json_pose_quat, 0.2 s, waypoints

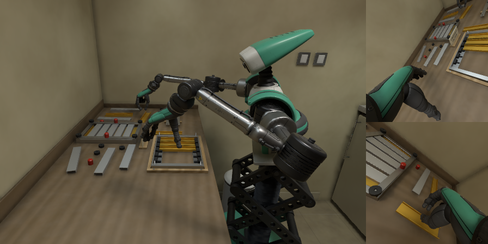R 756 -262 75, -1 2 -100, 98 18 0, 15, tips 16 32 125, 23 62 126, 6 62 126, -10 40 66, -21 39 59. L 398 399 214, -1 1 -100, -96 29 1, 96, tips 15 12 123, 21 -106 124, 4 -106 125, -13 -107 122, -28 -104 102. Base. Camera 176 1074 573, 21 -90 -38, -97 -24 3
{"right": {"position": [0.756, -0.262, 0.075], "rotation": [0.008, -0.640, -0.768, -0.004], "gripper": 0.015, "thumb": [0.016, 0.032, 0.125], "index": [0.023, 0.062, 0.126], "middle": [0.006, 0.062, 0.126], "ring": [-0.010, 0.040, 0.066], "little": [-0.021, 0.039, 0.059]}, "left": {"position": [0.398, 0.399, 0.214], "rotation": [0.002, 0.595, -0.804, -0.006], "gripper": 0.096, "thumb": [0.015, 0.012, 0.123], "index": [0.021, -0.106, 0.124], "middle": [0.004, -0.106, 0.125], "ring": [-0.013, -0.107, 0.122], "little": [-0.028, -0.104, 0.102]}, "base": [0.000, 0.000, 0.000]}

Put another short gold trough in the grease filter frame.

{"right": {"position": [0.765, -0.270, 0.068], "rotation": [0.003, -0.656, -0.755, -0.006], "thumb": [0.015, 0.032, 0.125], "little": [-0.021, 0.040, 0.059]}, "left": {"position": [0.397, 0.399, 0.214]}}
